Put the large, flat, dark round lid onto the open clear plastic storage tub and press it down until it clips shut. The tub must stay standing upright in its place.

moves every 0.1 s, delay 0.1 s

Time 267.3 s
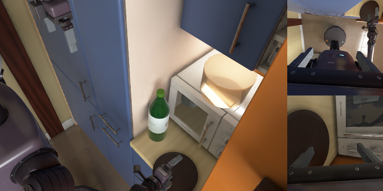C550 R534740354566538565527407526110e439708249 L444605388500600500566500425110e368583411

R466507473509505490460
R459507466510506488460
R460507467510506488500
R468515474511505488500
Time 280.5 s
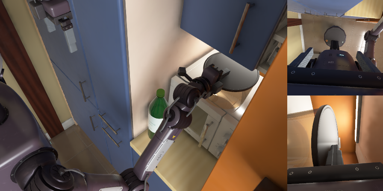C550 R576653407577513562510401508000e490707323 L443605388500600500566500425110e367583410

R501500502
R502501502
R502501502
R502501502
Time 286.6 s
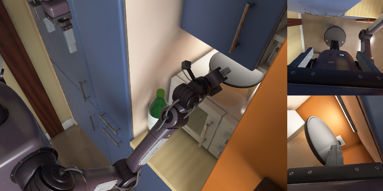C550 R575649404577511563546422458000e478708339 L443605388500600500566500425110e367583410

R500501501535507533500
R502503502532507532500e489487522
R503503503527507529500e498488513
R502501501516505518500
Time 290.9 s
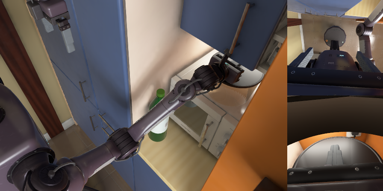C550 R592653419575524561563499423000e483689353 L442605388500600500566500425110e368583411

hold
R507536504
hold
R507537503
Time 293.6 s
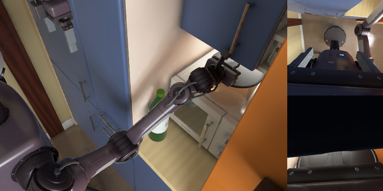C550 R587652414575525561563500423000e480694352 L443605388500600500566500425110e367583410

R500503500
R500502500
R500501500
R500501500
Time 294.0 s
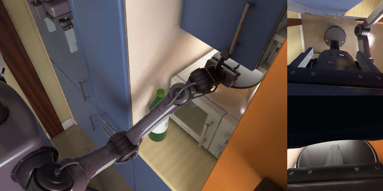C550 R587653415575525561563500423000e480694352 L444605388500600500566500425110e367583410

hold
hold
hold
R500499501
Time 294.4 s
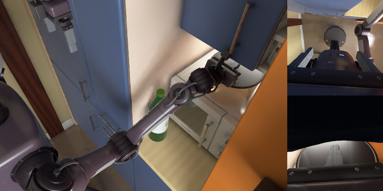C550 R587653415575525561563500423000e480694352 L444605388500600500566500425110e367583410

R502498502
R505497504
R506498506
R504500504
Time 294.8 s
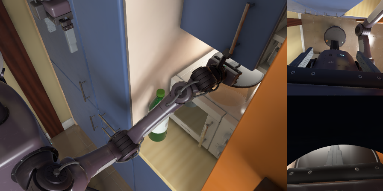C550 R590652417575525561563500423000e482691353 L444605389500600500566500425110e367583410

R501500501
R500500500
R499501500
R500501500
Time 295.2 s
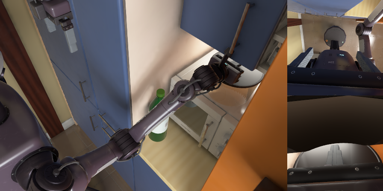C550 R591653418575525561563500423000e482691353 L444605388500600500566500425110e367583410

R501501501
hold
hold
R499501499
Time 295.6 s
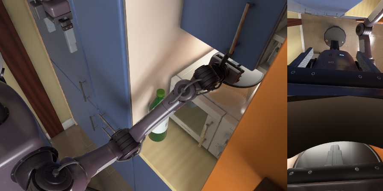C550 R591653418575525561563500423000e483691353 L444605388500600500566500425110e367583410

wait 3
R499502500
R500502500
R501502501
hold
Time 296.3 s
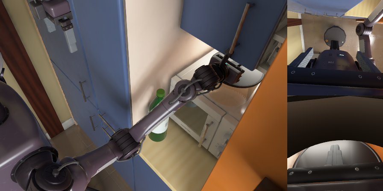C550 R592653418575525561563500423000e483690353 L443605388500600500566500425110e367583410

hold
hold
R497498498500500500500
R493494495501500499500
R479493485503501496500
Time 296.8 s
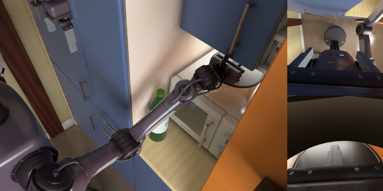C550 R591652417575524561563500422000e482691353 L444605389500600500566500425110e367583410

R465495474505502494500
R458497470506503492500e473540485
R457497470507504491500e477541474
R460500473507503492500e480536470
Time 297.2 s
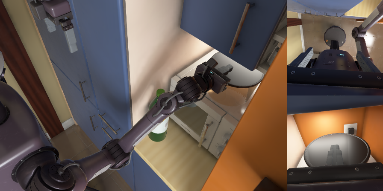C550 R574651405580510559560500420000e471708346 L443605388500600500566500425110e367584410

R466502477506503492500
R477506485505502493500
R487509492504500495500
R495510498502500497500
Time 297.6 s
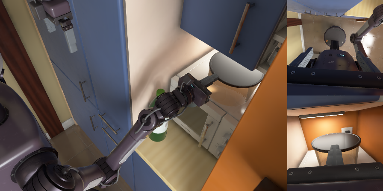C550 R564653398582498557557500418000e461718337 L444605388500600500566500425110e367583411

R501509501
R504506503
R505502503
R504499502
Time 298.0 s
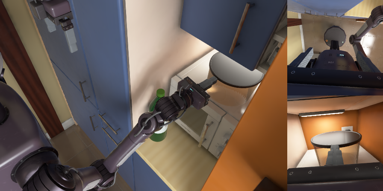C550 R565656400582496557557500418000e460719337 L444605389500600500566500425110e367583410

R502499502
hold
hold
R499499499
hold
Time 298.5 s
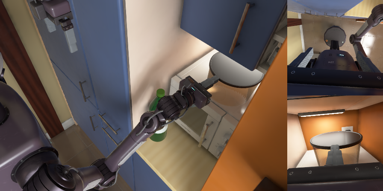C550 R566656400582496557557500418000e461718337 L444605388500600500566500425110e367583410

hold
hold
R499498500
R500498500
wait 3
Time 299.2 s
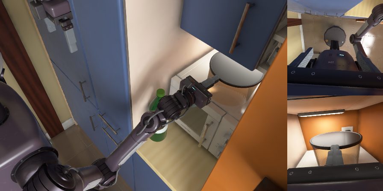C550 R567656400582496557557500418000e461718337 L444605388500600500566500425110e367583410

R499499500
R500498500
hold
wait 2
R496498498
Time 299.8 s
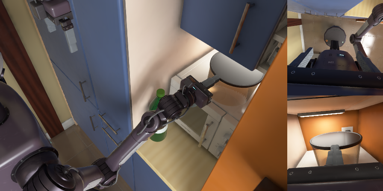C550 R567656401582497557557500418000e462718337 L444605388500600500566500425110e367583410

R493496496
R493490495498500503500
R496485497496500506500
R510487507495498507500
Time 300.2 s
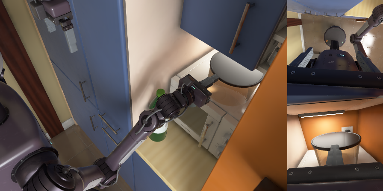C550 R565652399582502557557500418000e464716339 L443605388500600500566500425110e367583410

R525494518494497508500
R535499523493497508500
R537501524493497509500
R532501522494497508500
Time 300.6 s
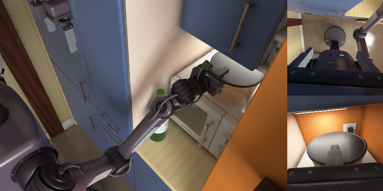C550 R580651409578518560561500421000e478703346 L444605389500600500566500425110e367583410

R525501518496497506500
R515502511498498503500
R506502506499500501500
R502505502499500501500
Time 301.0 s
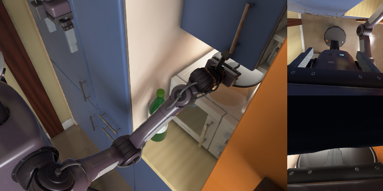C550 R588652415575525561563500422000e484695349 L444605388500600500566500425110e367583410

R501506500499500501500
R502510500498500502500
R503514501
R503517502498500503500
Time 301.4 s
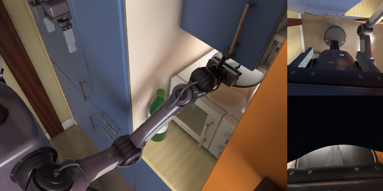C550 R588653415575526561563500422000e484694349 L443605388500600500566500425110e367583410

R504521502497500505500
R505525502496500505500
R505528502496500505500
R505528502
